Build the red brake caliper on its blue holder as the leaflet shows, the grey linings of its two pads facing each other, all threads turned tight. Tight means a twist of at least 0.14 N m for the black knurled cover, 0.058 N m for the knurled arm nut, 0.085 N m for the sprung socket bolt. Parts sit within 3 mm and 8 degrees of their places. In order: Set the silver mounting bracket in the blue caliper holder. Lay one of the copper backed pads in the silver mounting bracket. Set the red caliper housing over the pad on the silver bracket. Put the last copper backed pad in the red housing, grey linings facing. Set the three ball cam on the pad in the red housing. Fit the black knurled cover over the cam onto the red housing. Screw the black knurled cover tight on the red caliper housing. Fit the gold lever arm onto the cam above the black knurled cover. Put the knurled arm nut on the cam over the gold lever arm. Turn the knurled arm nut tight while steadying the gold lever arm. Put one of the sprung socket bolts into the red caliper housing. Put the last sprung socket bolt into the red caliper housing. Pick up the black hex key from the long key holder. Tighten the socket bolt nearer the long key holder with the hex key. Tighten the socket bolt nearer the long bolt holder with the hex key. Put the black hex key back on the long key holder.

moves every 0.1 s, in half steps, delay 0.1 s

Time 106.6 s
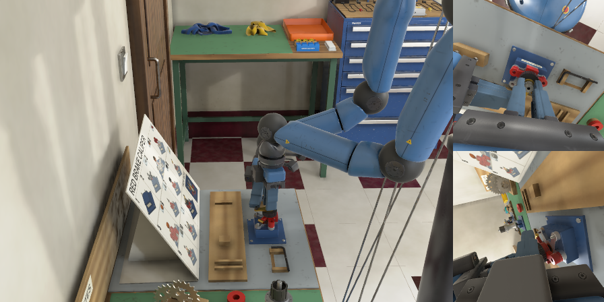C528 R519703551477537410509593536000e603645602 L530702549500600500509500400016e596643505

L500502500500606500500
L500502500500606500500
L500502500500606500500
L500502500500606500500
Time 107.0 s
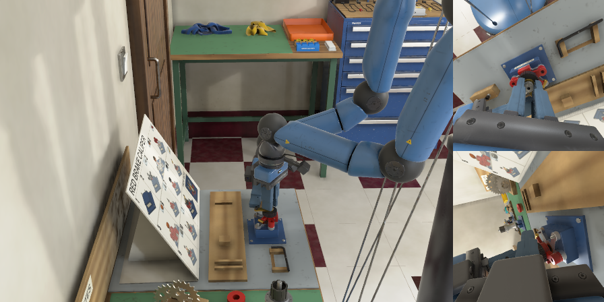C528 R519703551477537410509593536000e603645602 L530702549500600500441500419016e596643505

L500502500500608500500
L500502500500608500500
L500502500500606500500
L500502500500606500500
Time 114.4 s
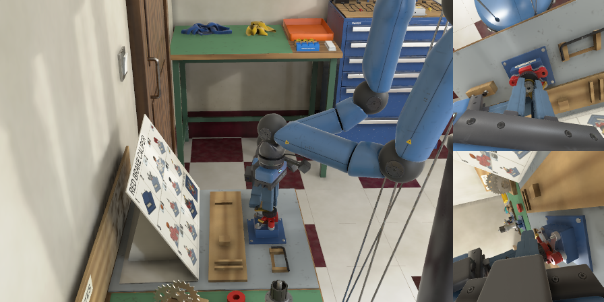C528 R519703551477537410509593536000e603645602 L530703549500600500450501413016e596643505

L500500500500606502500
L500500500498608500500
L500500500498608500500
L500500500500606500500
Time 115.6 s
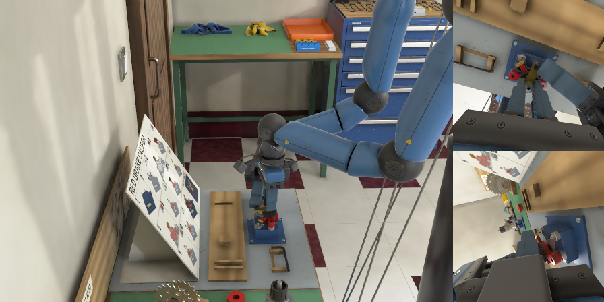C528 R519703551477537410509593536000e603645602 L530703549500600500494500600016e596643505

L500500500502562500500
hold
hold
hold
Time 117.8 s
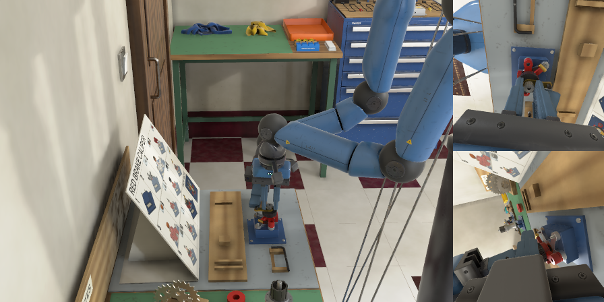C528 R519703551477537410509593536000e603645602 L530703549500600500400500501020e596643505

L500500498500394500500
L500498498500394500500
L500498500500392500500
L500500500500392500500
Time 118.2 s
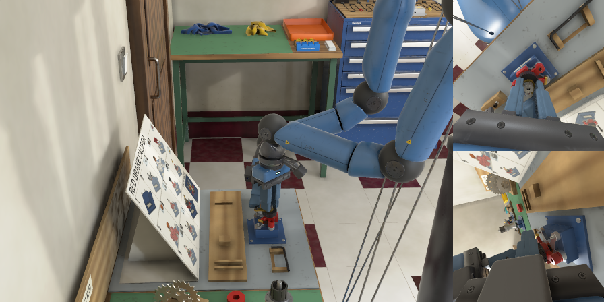C528 R519703551477537410509593536000e603645602 L530703549500600500431500428020e596643505

L500500500500394500500
L500500500500394500500
L500500500500392500500
L500500500502392500500
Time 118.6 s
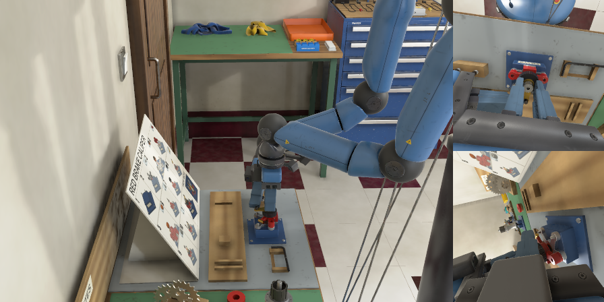C528 R519703551477537410509593536000e603645602 L529703549500600500506500400020e596643505

L502500500502394500500
L502500500500394500500
L500498500500394500500
L500498500500394500500
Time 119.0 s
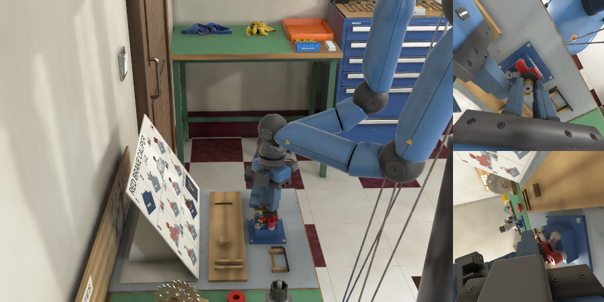C528 R519703551477537410509593536000e603645602 L530703549500600500570500429020e596643505

L500500500500394500500
L500500500500392500500
L500500500500392500500
L500500500500394500500
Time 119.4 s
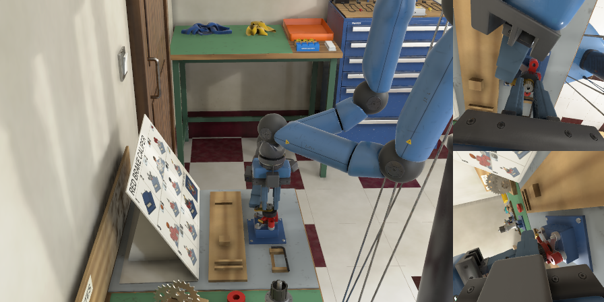C528 R519703551477537410509593536000e603645602 L530703549500600500599500513020e596643505

L500498500500418500500
L500498500500460500500
hold
hold
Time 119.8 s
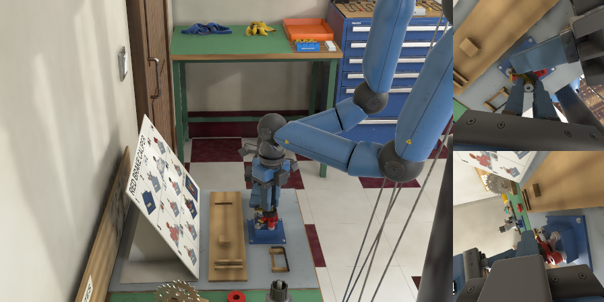C528 R519703551477537410509593536000e603645602 L529703549500600500576500565020e596643505

L500500500500502500491
hold
hold
hold
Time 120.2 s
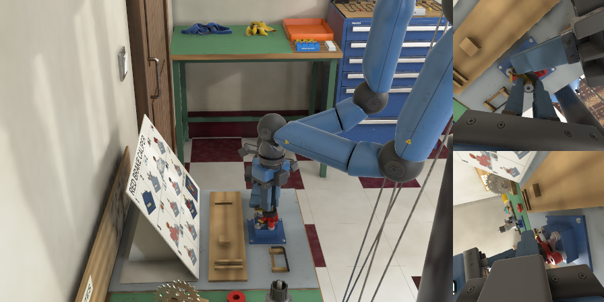C528 R519703551477537410509593536000e603645602 L529703549500600500576500565020e596643505

hold
hold
L502500500500524500500
L502500500500568500494
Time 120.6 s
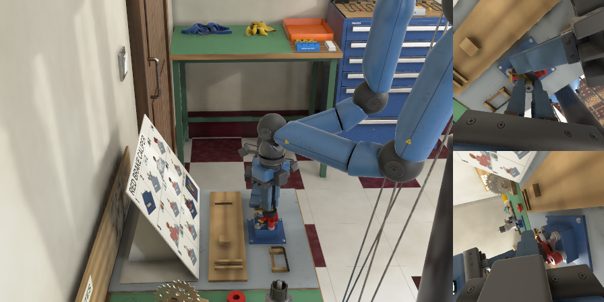C528 R519703551477537410509593536000e603645602 L529703549500600500576500565016e596643505

L500502500500596500500
L500502500500604500500
L500500500500606500500
L500500500500608500500
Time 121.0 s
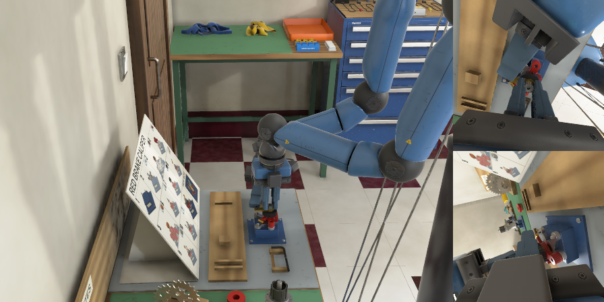C528 R519703551477537410509593536000e603645602 L530703549500600500600500506016e596643505

L500500500500608500500
L500500500500606500500
L500500500500606500500
L500500500500608500500
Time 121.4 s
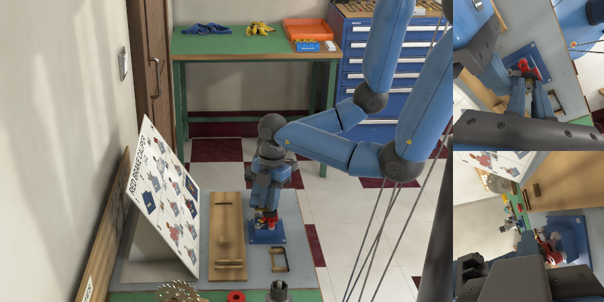C528 R519703551477537410509593536000e603645602 L530703549500600500573500431016e596643505

L500500500500608500500
L500500500500606500500
L500500500500606500500
L500500500498606500500
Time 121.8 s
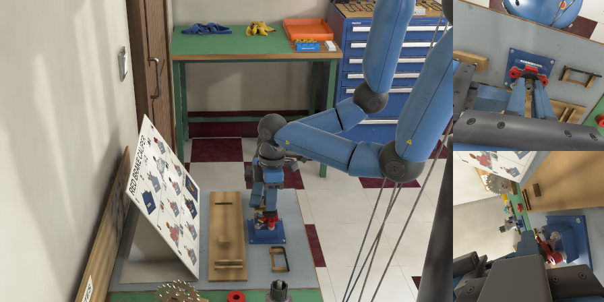C528 R519703551477537410509593536000e603645602 L530703549500600500499500400016e596643505

L500500500500608500500
L500500500500608500500
L500500500500606502500
L500500500500606502500
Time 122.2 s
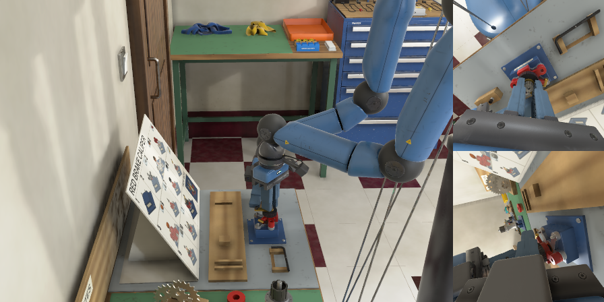C528 R519703551477537410509593536000e603645602 L530703549500600500426500433016e596643505

L500500500500608500500
L500500500500608500500
L500500500500606500500
L500500500500606500500
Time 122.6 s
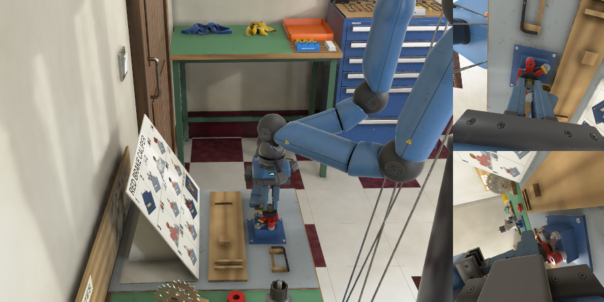C528 R519703551477537410509593536000e603645602 L530703549500600500400500508016e596643505

L500500500500608502500
L500500500500608502500
L500500500500606500500
L500500500500606500500
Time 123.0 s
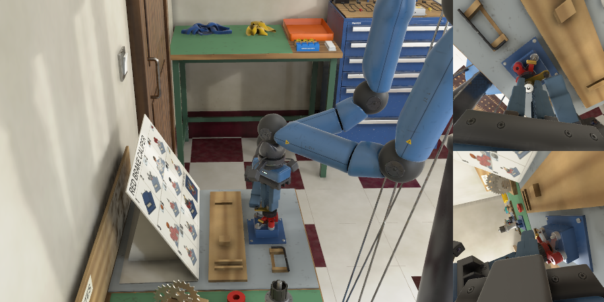C528 R519703551477537410509593536000e603645602 L530703549500600500430500572016e596643505

L500500500500606500500
L500500500500608500500
L500500500502582500500
L500500500502538500500
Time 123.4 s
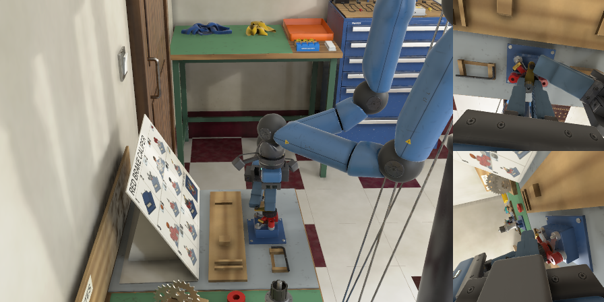C528 R519703551477537410509593536000e603645602 L530703549500600500515500599016e596643505

L500500500500510500500
hold
hold
L500500500500500500510
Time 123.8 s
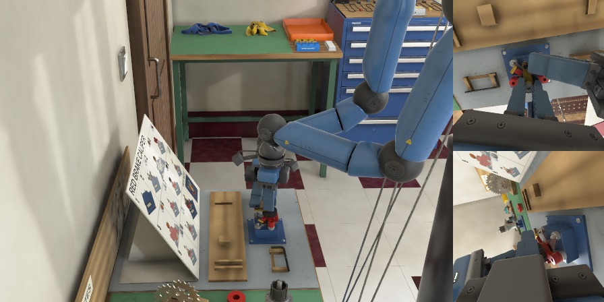C528 R519703551477537410509593536000e603645602 L530703549500600500532500595016e596643505

L500500500500500500504
hold
hold
L500500500500476500500
L500500500500432500500
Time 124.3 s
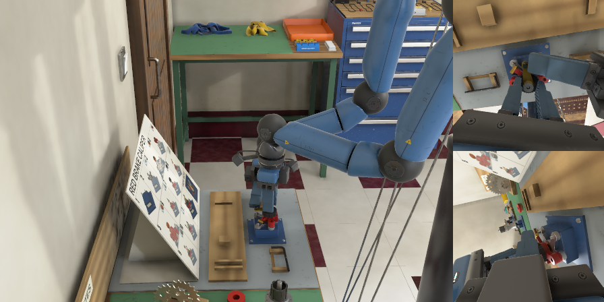C528 R519703551477537410509593536000e603645602 L529703549500600500532500595022e596643505

L500500500500404500500
L502498500500396500500
L502498500500394500500
L500500500500394500500
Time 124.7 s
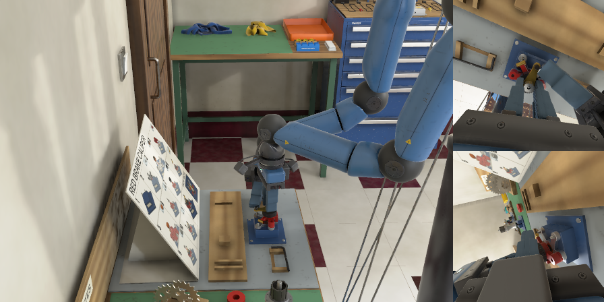C528 R519703551477537410509593536000e603645602 L530703549500600500469500595020e596643505

L500500500500394500500
L500500500500394500500
L500500500500394500500
L500500500500394500500
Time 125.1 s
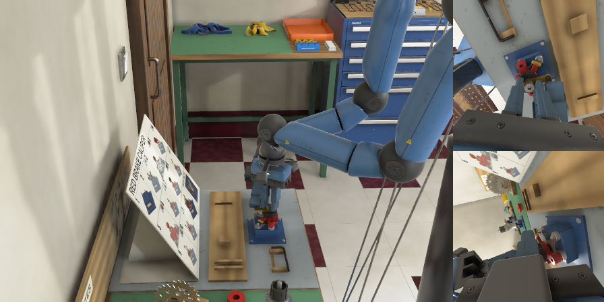C528 R519703551477537410509593536000e603645602 L530703549500600500409500542020e596643505

L500498500500394500500
L500498500500394500500
L500500500500394500500
L500500500500394500500
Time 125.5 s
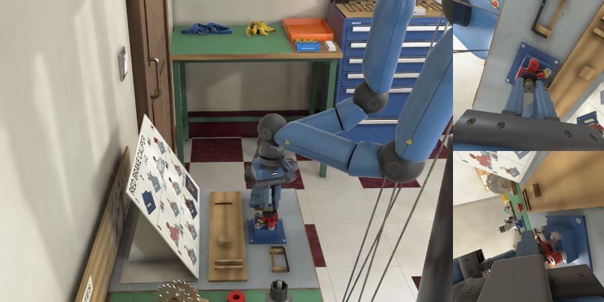C528 R519703551477537410509593536000e603645602 L530703549500600500407500463020e596643505

L500500500500396500500
L500500500500396500500
L500500500500418500500
L500498500500460500500
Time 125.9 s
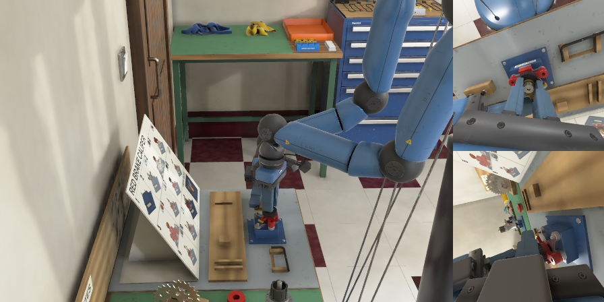C528 R519703551477537410509593536000e603645602 L530703549500600500462500407020e596643505

hold
hold
L500500500500502500491
hold
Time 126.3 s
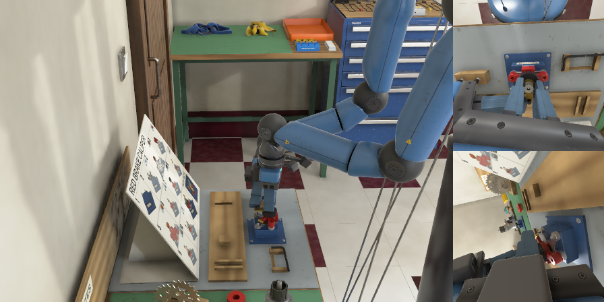C528 R519703551477537410509593536000e603645602 L529703549500600500479500402020e596643505

hold
hold
hold
hold
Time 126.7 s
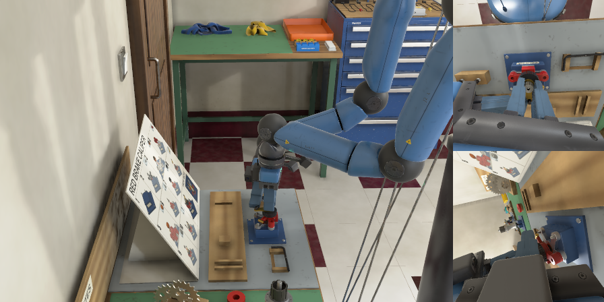C528 R519703551477537410509593536000e603645602 L529703549500600500478500402016e596643505

L502500498500524500494
L502500498500566500500
L500502500500596500500
L500502500500604500500
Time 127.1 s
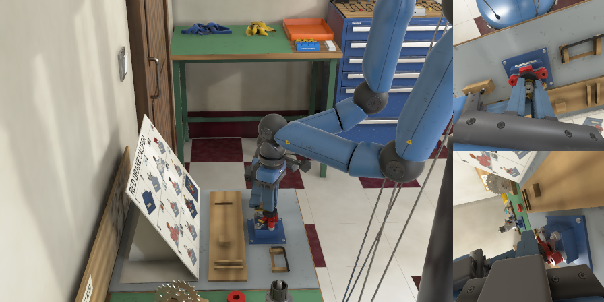C528 R519703551477537410509593536000e603645602 L530703549500600500448500415016e597643505

L500500500500604500500
L500500500500604500500
L500500500500606500500
L500500500500606500500
